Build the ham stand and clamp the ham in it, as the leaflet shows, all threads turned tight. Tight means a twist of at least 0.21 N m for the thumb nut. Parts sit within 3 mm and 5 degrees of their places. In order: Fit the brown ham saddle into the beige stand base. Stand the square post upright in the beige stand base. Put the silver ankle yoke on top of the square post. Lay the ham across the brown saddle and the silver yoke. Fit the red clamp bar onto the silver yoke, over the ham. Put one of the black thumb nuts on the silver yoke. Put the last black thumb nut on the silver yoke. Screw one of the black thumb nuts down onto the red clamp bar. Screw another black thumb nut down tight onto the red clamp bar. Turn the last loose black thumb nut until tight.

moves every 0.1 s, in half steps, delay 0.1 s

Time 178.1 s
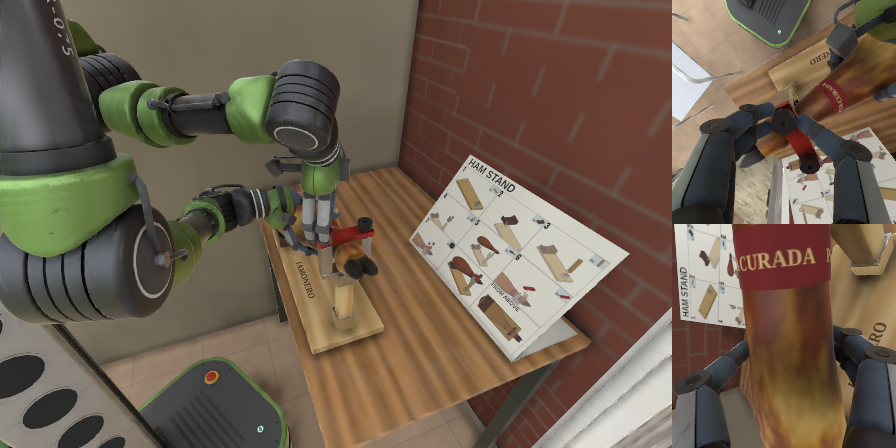C538 R491615395576564511449570451078t500457645i512550647m488555646e445552304 L493586359500600499515501599023t500522646i512482647m488482647e410536376

L496500501502512500500t500492498i500506498m500506498
L496500497500574500500t500486495i500511496m500511496
L496500497500618500500t500484493i500513495m500514494
L496500497500646500500t500487494i500510496m500513495
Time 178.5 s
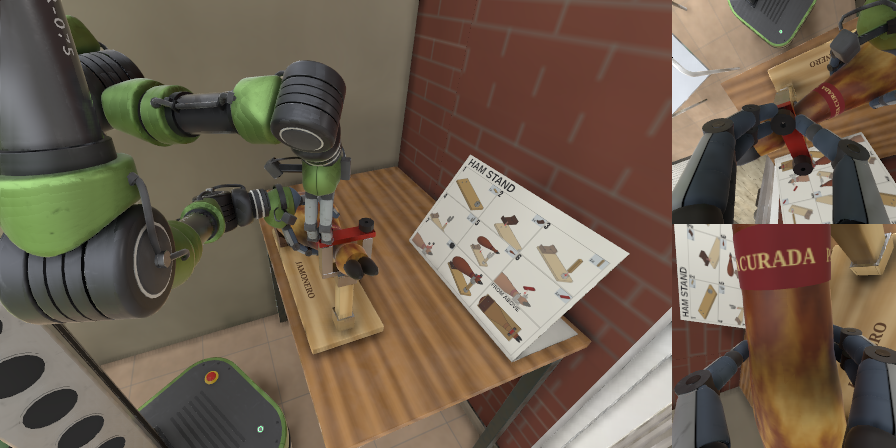C538 R491615395576564511449570451078t500457645i512550647m488555646e445552304 L493586359499600500523501597018t500519645i512485646m488482647e411535376

L498498500500658498500t500488496
L498498500500660498500i500510497m500513496
L498498500501658496500t500487495
L500498498499634496500
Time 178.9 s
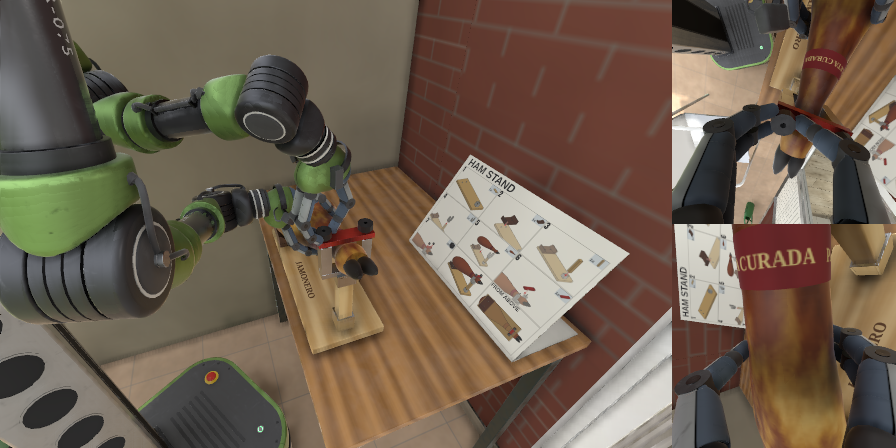C538 R491615395576564511449570451078t500457645i512550647m488555646e445552304 L493586359498600500588502548017t500519645i512486646m488483646e400543381

L500498500499600494500t500490497i500507498m500510497
L500496500499542496500t500497499i500502499m500503499
L498498500500488498500t500501500i500499500m500499500
L496500499500428500500t500502500i500498500m500498500
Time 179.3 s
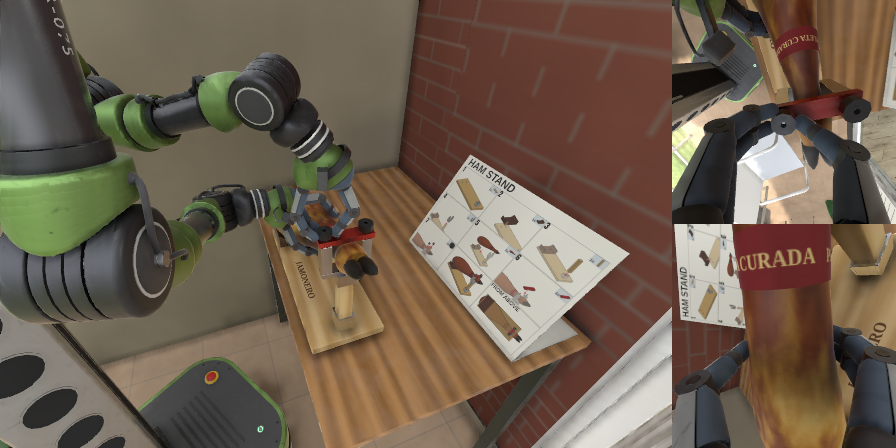C538 R491615395576564511449570451078t500457645i512550647m488555646e445552304 L493586359500600500600500501019t500520645i512485646m488482647e395546386

L494500499500384500500t500503500i500497500m500497500
L496500499502354500500t500504500i500496500m500496500
L498500500502342498500
L498498500504338499500i500497500m500497500
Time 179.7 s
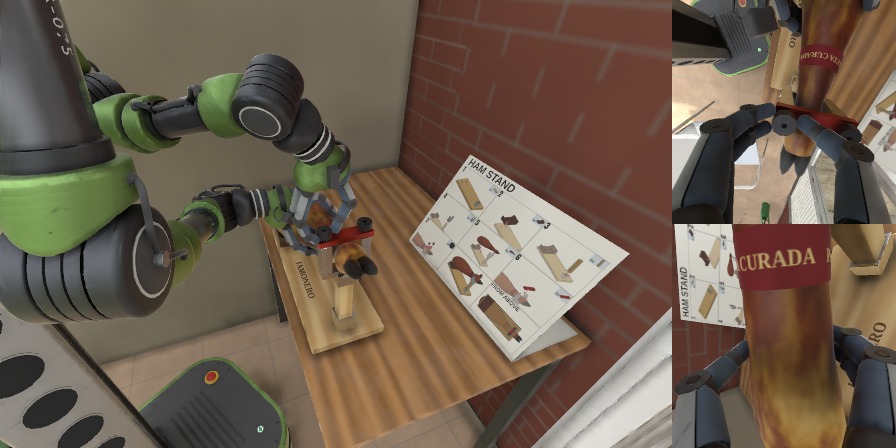C538 R491615395576564511449570451078t500457645i512550647m488555646e445552304 L493586359498600499583502556026t500524645i512482646m488479647e399544382

L498498500504342499500t500497500i500502500m500505499
L498498500504364499500
L496498501504396499500t500496500
L496498501502434500500t500496500m500503500
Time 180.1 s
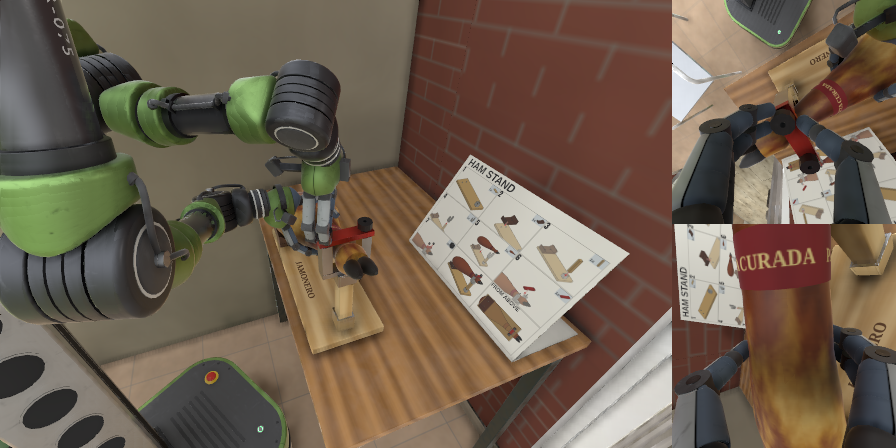C538 R491615395576564511449570451078t500457645i512550647m488555646e445552304 L493586359500600499515501599023t500522645i512483646m488481646e410536376

Lt500501500m500500501
Lt500492497i500507498m500507498
Lt500483493i500513495m500515494
Lt500479491i500516494m500518493
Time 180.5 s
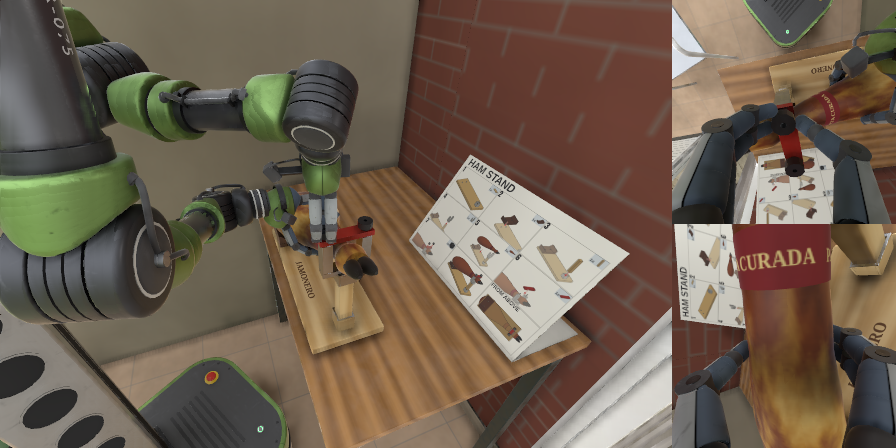C538 R491615395576564511449570451078t500457645i512550647m488555646e445552304 L493586360500600500494500600019t500519644i512485646m488482647e414532375

Lt500482493i500513495m500516494
L496500499502504500500t500483493
L496500499500522498500t500484494i500511496
L496500497500546498500t500485494m500515494
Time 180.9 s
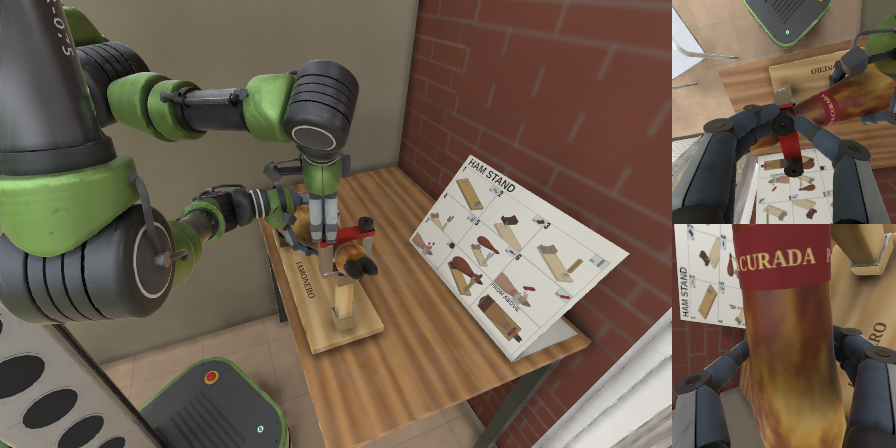C538 R491615395576564511449570451078t500457645i512550647m488555646e445552304 L493586360499600500495500600016t500518644i512487645m488482646e414532375

L498500498500586498500m500515495
L498500498500622500500t500486495i500511496m500514495
L498500498500646500500i500510496
L496500499500658498500
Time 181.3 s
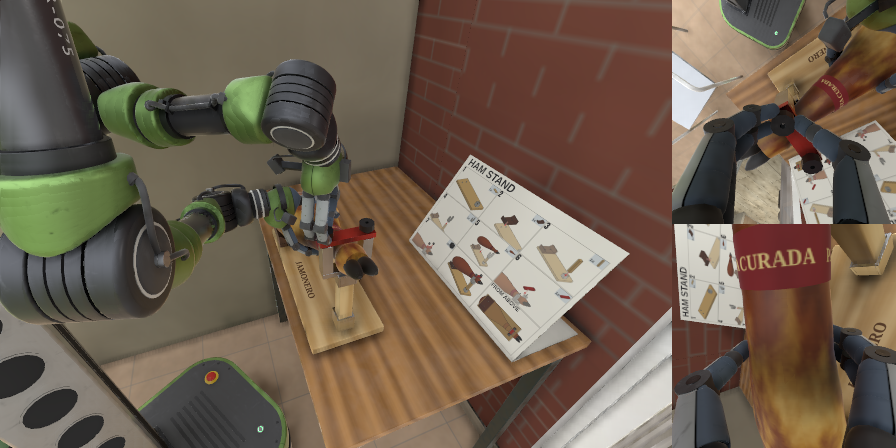C538 R491615395576564511449570451078t500457645i512550647m488555646e445552304 L493586359499600499541501591017t500518644i512486646m488482646e409537377

L496500499500662498500
L498498500501658496500t500487495
L500498500501634494500m500513495
L500498500499600494500t500490497i500507498m500510497
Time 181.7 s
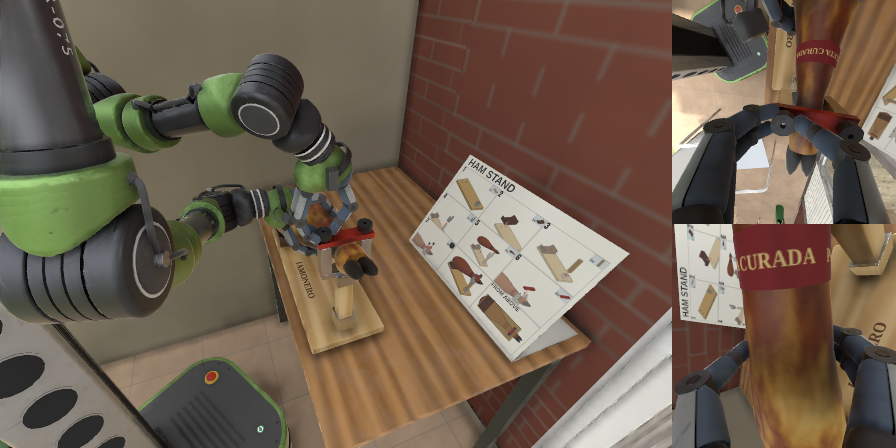C538 R491615395576564511449570451078t500457645i512550647m488555646e445552304 L493586359498600500596502528017t500518644i512486646m488482646e398544383

L500498500501542496500t500497499i500503499m500504499
L498498500500486498500t500501500i500499500m500499500
L496500499500426500500t500502500i500498500m500498500
L494500499500384500500t500503500i500497500m500497500
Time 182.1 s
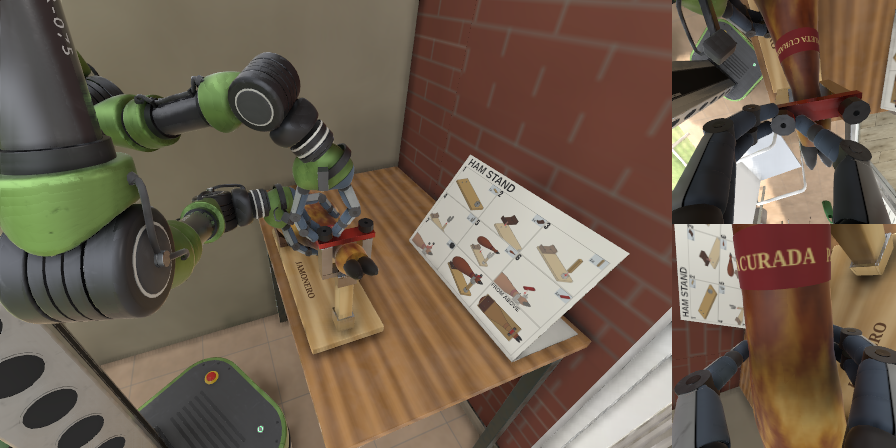C538 R491615395576564511449570451078t500457645i512550647m488555646e445552304 L494586360500600500600500507020t500520644i512485646m488481647e395546386

L496500499500356500500t500503500i500496500m500497500
L498500500502342498500
L498498500502338498500
L498498500504340499500t500498501i500501501m500505500
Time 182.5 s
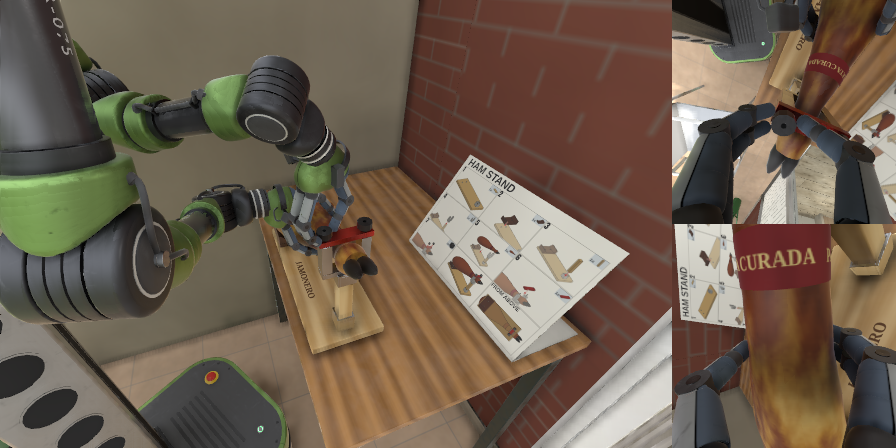C538 R491615395576564511449570451078t500457645i512550647m488555646e445552304 L493586360499600499568502573026t500523645i512482646m488478647e401542381

L498498500504364499500t500497501
L496498501504400501500t500497501
L496498501502458500500m500501499
L496498501502514500500t500493498i500506498m500507498
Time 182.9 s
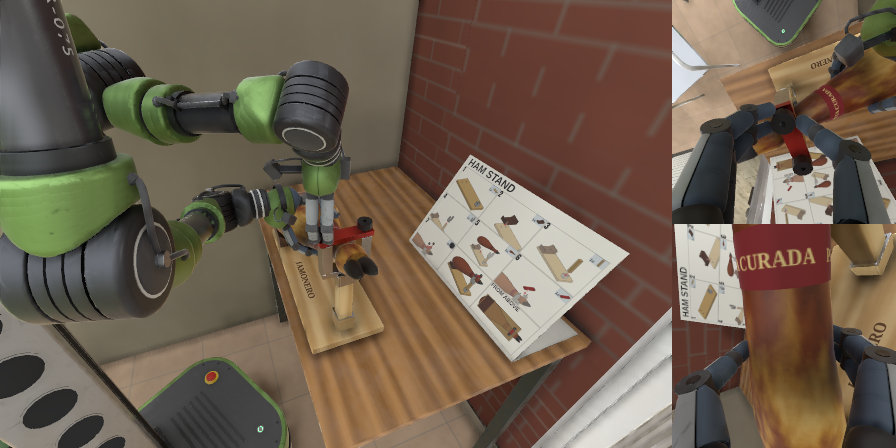C538 R491615395576564511449570451078t500457645i512550647m488555646e445552304 L493586360500600500505500600022t500521646i512482647m488481647e412534376

L498500498500574500500t500486494i500511495m500512495
L498500498500616500500t500485493i500512495m500514495
L496500497500644500500t500488495i500510497m500512496
L496498499500656498500t500487495i500510497m500513496
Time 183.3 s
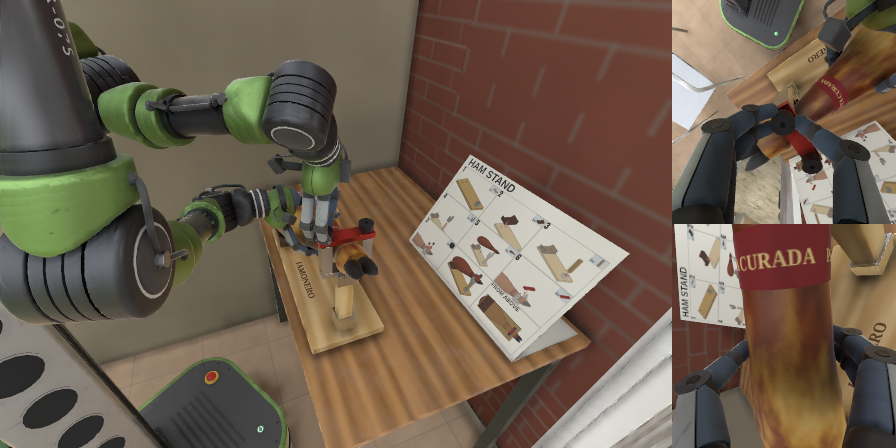C538 R491615395576564511449570451078t500457645i512550647m488555646e445552304 L493586359499600499541501591018t500519644i512485646m488483646e409537377

L496498499501662496500t500485494i500512496m500514495
L498498500499658496500
L500496498499636496500
L500496498499600496500t500490496i500508497m500510496
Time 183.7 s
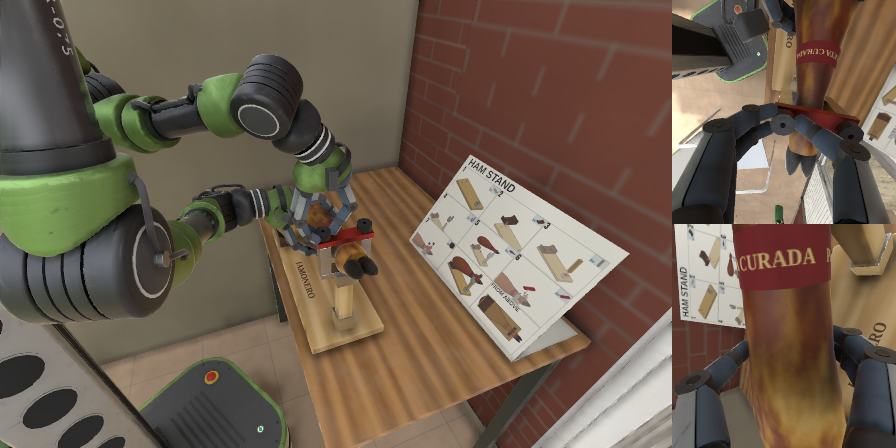C538 R491615395576564511449570451078t500457645i512550647m488555646e445552304 L493586359498600500596502529017t500519644i512485646m488483647e398544383

L500496498501544496500t500496499i500503499m500504499
L498498500501486496500t500501500i500499500m500499500
L496498499500426498500t500502500i500498500m500498500
L494500499500382500500t500502500i500496500m500496500
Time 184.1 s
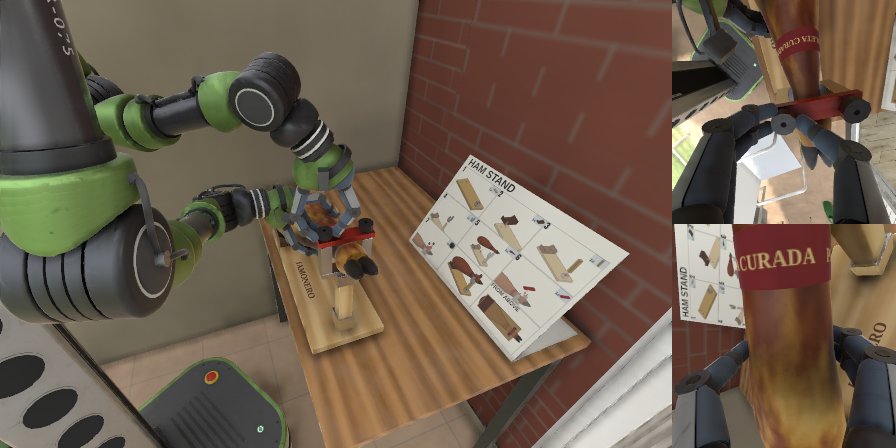C538 R491615395576564511449570451078t500457645i512550647m488555646e445552304 L493586359499600500600501507021t500521645i512484646m488482647e395546386

L496500499500356500500t500503500i500496500m500496500
L498500500502344498500
L498500500502338498500
L498498500504342499500t500497501i500503501m500505500
